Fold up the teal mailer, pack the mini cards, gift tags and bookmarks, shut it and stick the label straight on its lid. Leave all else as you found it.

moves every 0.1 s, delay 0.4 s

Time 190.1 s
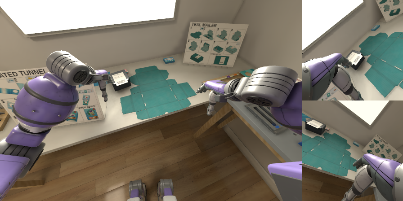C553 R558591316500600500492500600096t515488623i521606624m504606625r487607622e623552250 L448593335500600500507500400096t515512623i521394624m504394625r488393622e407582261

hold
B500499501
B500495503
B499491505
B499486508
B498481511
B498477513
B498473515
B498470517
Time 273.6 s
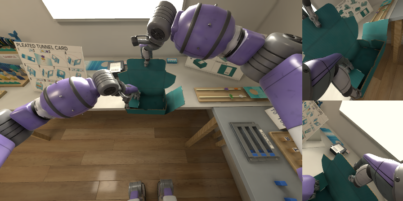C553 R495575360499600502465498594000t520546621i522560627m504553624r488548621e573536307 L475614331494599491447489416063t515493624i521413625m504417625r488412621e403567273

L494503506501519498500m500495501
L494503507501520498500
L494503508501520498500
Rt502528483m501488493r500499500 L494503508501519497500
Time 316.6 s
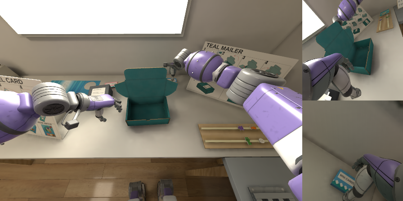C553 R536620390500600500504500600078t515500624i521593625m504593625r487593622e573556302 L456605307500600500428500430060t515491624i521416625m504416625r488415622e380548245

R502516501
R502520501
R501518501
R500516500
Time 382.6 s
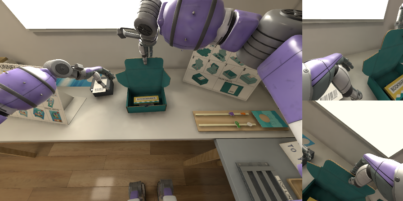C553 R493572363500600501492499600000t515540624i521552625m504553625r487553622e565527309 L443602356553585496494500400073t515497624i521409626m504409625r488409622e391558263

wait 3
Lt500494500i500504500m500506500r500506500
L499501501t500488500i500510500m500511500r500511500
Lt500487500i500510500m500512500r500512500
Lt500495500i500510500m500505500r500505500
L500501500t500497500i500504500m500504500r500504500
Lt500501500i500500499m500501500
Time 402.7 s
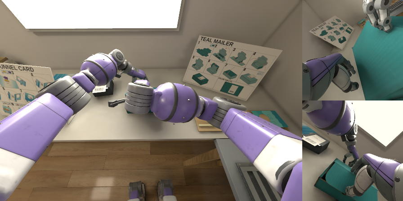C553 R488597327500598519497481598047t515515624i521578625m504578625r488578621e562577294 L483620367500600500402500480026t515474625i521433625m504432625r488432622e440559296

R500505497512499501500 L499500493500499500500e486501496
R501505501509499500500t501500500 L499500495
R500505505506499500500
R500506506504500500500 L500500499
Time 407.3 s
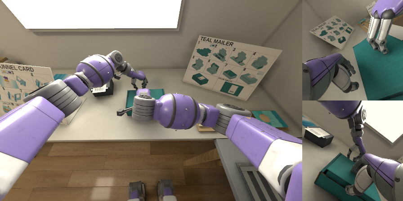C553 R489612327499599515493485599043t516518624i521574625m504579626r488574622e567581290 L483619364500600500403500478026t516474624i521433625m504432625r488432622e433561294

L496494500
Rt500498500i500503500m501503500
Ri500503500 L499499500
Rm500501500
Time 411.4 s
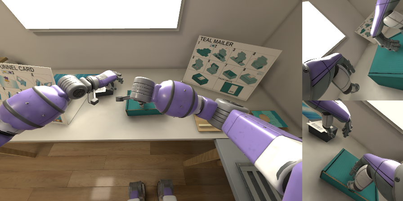C553 R489612327501600493493507600013t516531624i521563625m504557625r488557622e564578292 L452603352511588546441543432035t515478624i521428625m504428625r488428622e391566255

R500498501t500505500i500496500 L480498489510484494500
R500497501t500505500i500496500 L480498488510484494500
R500497500t500504500i500496500 L480498489510484494500
R500498500t500503500i500495500 L480499489510483494500
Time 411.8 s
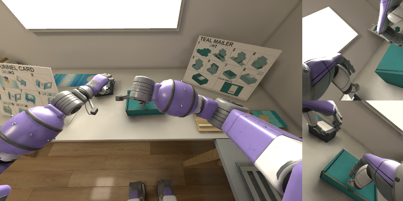C553 R489611327501600493493507600003t515537624i521558625m504551625r488552622e564578293 L444601348508579560461558428035t515478624i521428625m504428625r488428622e392576239

R500498500t500504499i500499500m500499500 L480499489510483493500
R500498500t501509497i500496498m500497499 L480499489510484493500
R502497501500499500500t500506498i500498499m500498499 L482500490510485494500
R505497504500497501500 L485501492508487496500
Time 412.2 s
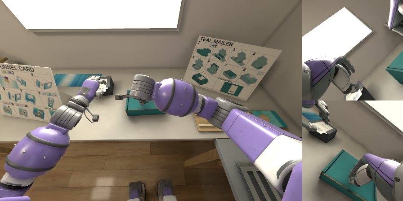C553 R489610327501600493493507600000t515541625i521554625m504551625r488551622e563577293 L435600343500569572483571432035t515478624i521428625m504428625r488428622e404591224

R512497509500492501500 L490505494505491497500
R518498515501486501500 L495509497503495498500
R523497519501482502500 L498511500
R525497520501481502500 L500512502
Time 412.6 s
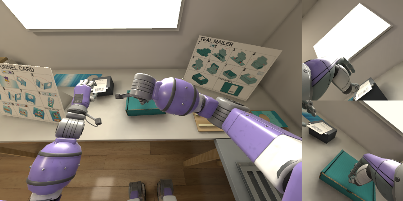C553 R490608328500600493491507599000t515543624i521554626m504550625r488551622e565577293 L426599338488558581506581442035t515478624i521428625m504428625r488428622e431604212

R526496521501481502500 L500512502
R525497521501481502500 L500512501
R526497521501481503500e528483495 L500512501
R526497520501481502500 L500513501
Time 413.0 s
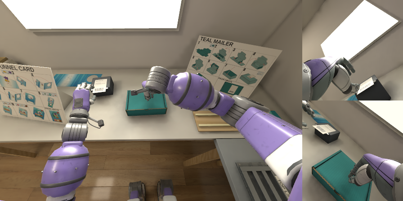C553 R497607334500600494471505596000t515543624i521553626m504550625r488551622e574574292 L424602338485556582510583445035t515478624i521428625m504428625r488428622e437606211

R525497520501481502500 L500512501
R524496520501482502500 L500511501
R521497517501485502500 L500510501
R515498513501489501500 L500507501
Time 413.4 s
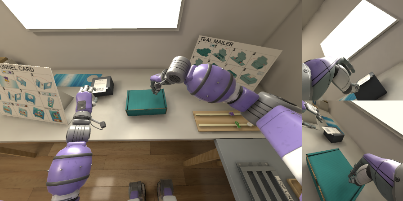C553 R508606343498600495446503584000t515543624i521553626m504550625r488551622e587567290 L425607338485556582510583445035t515478624i521428625m504428625r488428622e440606212

R509500507500493501500 L499504500
R503500503500497500500 L499502500
R500500500
hold
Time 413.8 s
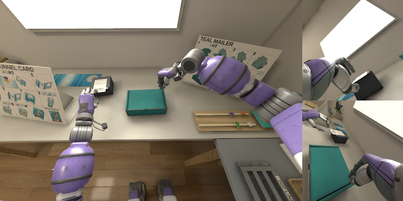C553 R517604351497600496427500569000t515543624i521553626m504550625r488551622e593562289 L425612339485556582510583445035t515478624i521428625m504428625r488428622e442607212

hold
hold
L499502507
L498505514
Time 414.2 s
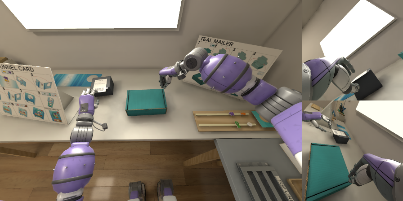C553 R519604352497600496424500566000t515543624i521553626m504550625r488551622e594562289 L424612339485556581510583445035t515478624i521428625m504428625r488428622e443607213

L497506519
L497507520
L497505519
L498502516
L498501513
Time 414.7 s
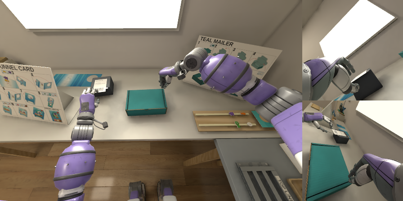C553 R519604352497600496425500566000t515543624i521553626m504550625r488551622e594562289 L424613341485556582510583445035t515478624i521428625m504428625r488428622e443607215

L498500510
L499501506
L499500502
L500500500
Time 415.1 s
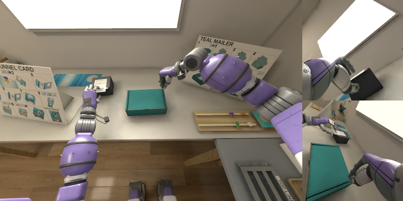C553 R519604352497600496425500566000t515543624i521553626m504550625r488551622e594562289 L423615349485556582510583445035t515478624i521428625m504428625r488428622e442608223

hold
Lt500497500i500502500m500503500r500503500
Lt500495500i500504500m500505500r500505500
Lt500495500i500504500m500505500r500505500
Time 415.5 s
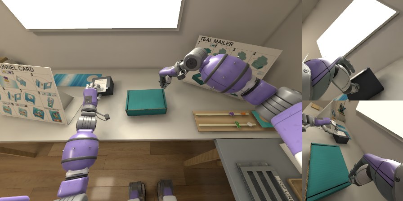C553 R519604352497600496425500566000t515543624i521553626m504550625r488551622e594562289 L422616352485556582510583445035t515478624i521428625m504428625r488428622e442608226

Lt500496500i500504500m500505500r500505500
Lt500496500i500504500m500505500r500505500
Lt500496500i500504500m500505500r500505500
Lt500496500i500504500m500505500r500505500
Lt500496500i500504500m500505500r500505500
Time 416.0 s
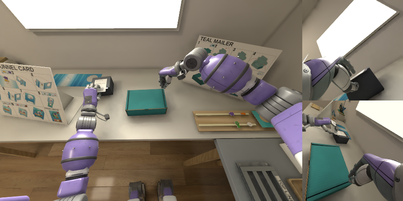C553 R519604352497600496425500566000t515543624i521553626m504550625r488551622e594562289 L422616352485556581510583445026t515474624i521432625m504433625r488433622e442608226

Lt499496500i500504500m500505500r500505500
Lt499496500i500504500m500505500r500505500
Lt500496500i500505500m500505500r500505500
Lt500496500i500505500m500501499r500506500
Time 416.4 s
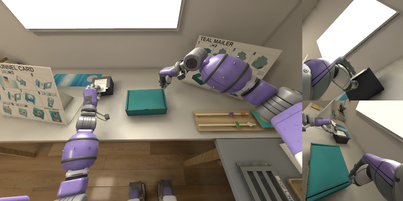C553 R519604352497600496425500566000t515543624i521553626m504550625r488551622e594562289 L422616352485556581510583445016t516469624i521437625m504439625r488439622e442608226

Lt500496500i500505500
Lt500496500i500505500
Lt500495500i499500500r500501499
Lt500497499i499502499r500502499
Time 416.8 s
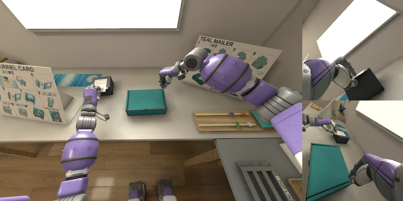C553 R519604352497600496425500566000t515543624i521553626m504550625r488551622e594562289 L422615352485556582510583445007t515465624i521442625m503443626r488445622e442608226

Lt501491497i499506498m501502500r500503499
Lt501492497i500507498
Li500507498
Lm500502499r501504498
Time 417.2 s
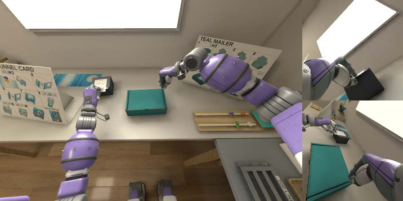C553 R519604352497600496425500566000t515543624i521553626m504550625r488551622e594562289 L422615352485556582510583445005t515463625i521444626m504443625r487446622e442608226

Lt501493498i499507498m500503499
Lt501492497i499508497
Lt501490497
Lt501489497i500509497
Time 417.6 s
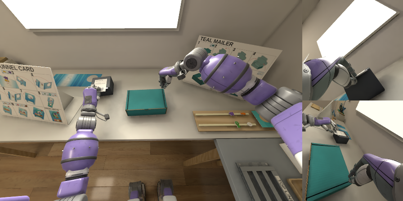C553 R519604352497600496425500566000t515543624i521553626m504550625r488551622e594562289 L422615352485556582510583445002t515461624i521445626m504444625r487447622e442608226

Lt501489496m500504498
Lt501488496i499510496
hold
Lt501487495i499511495m500505497
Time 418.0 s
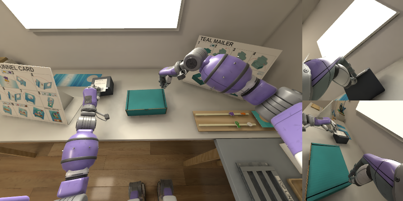C553 R519604352497600496425500566000t515543624i521553626m504550625r488551622e594562289 L422615352485555582510583445000t515460624i521445626m504444625r487447622e442608226

Lt501486494i499512495
Lt502485494
Le496499499
L500502498t502484494i499514495m500506498r501504498e494499497
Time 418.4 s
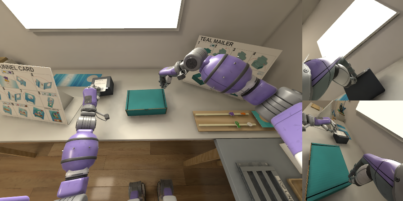C553 R519604352497600496425500566000t515543624i521553626m504550625r488551622e594562289 L422615352485555582510583446000t515459624i521445626m504444625r487447622e442608226

L500499496t502483493i499514494m500506497e493498495
L501495493500500500500e494498491
L502491489501500500500t502483493i499516493m501507497e494499488
L503486486502500500500e493499485
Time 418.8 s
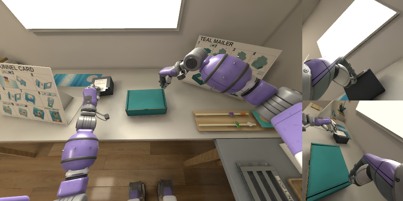C553 R519604352497600496425500566000t515543624i521553626m504550625r488551622e594562289 L422615352485555582510583446000t515459623i521446626m504445624r487447622e441608226

L503482486503500500500e493498486
L502480490504500500500e494497488
L501478491504500500500t501483493i497512495e492497489
L501473491503500500500e485496491
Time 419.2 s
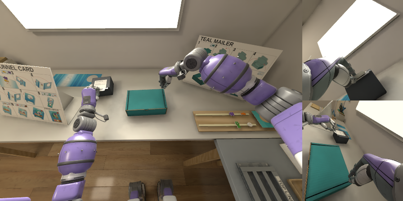C553 R519605352497600496425500566000t515543624i521553626m504550625r488551622e594562288 L423612349485555582509584446000t515457623i522447625m504446624r488448621e439607223

L503469491503500501500e480494492
L511472492503500501500e485495494
L522477493502501500500e494498496
L537485493501502500500i499514494m500506497r500499500e508502497
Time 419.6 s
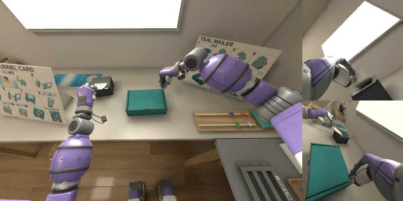C553 R519605352497600496425500566000t515543624i521553626m504550625r488551622e594562289 L423603345485550585509586451000t515457623i522448625m504446625r488451620e436606218

L549491492501502500500e520505497
L555494492501502500500
L556494492500503500500e521505500
L556494492500503500500e513503503
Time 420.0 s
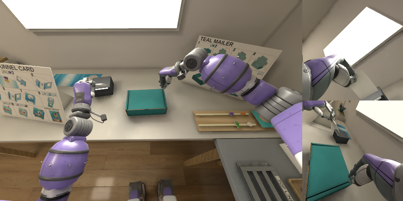C553 R519605352497600496425500566000t515543624i521553626m504550625r488551622e594562289 L430592341485548587508588453000t515457623i520447625m504446625r488451620e430604215

L555495492500503500500e506502508
L556495492500503500500e502502513
L557495492500503500500e500502519
L557495492500503500500e502502524
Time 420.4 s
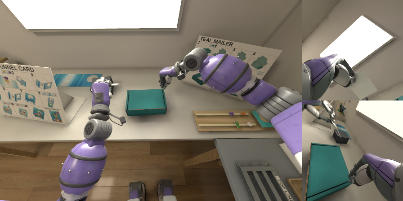C553 R519605352497600496425500566000t515543624i521553626m504550625r488551622e594562289 L453589338488547587507588453000t514457623i519447625m504446624r488450620e439607215

L556496492500503500500e505501528
L550503493500503500500e504500527
L541512494e503499523
L523520496e500500511
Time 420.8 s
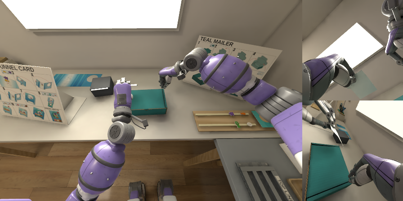C553 R519605352497600496425500566000t515543624i521553626m504550625r488551622e594562289 L477587335491547588505588453000t514457623i519447625m504446624r488450620e441608220

R500500500 L510524498t504484494
L502517499
L500507500
hold
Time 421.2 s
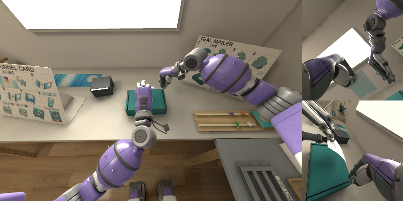C553 R519605352497600496425500566000t515543624i521553626m504550625r488551622e594562289 L496589332493547588504588454000t514457623i519447625m504446624r488450620e443608230

L500500500500501500500
L500499500
hold
hold
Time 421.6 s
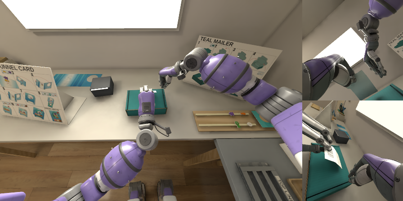C553 R519604352497600496425500566000t515543624i521553626m504550625r488551622e594562289 L498595332493547588504588453000t514457623i519447625m504446624r488450620e443608231

hold
L500507502
L500514504500499500500
L500518504
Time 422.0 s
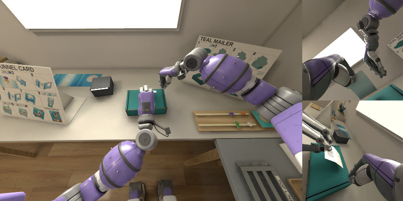C553 R519604352497600496425500566000t515543624i521553626m504550625r488551622e594562289 L498595332494547588503588453000t514457623i519447625m504446624r488450620e443608231

L500519503
L500517499
L500514496
L500513495
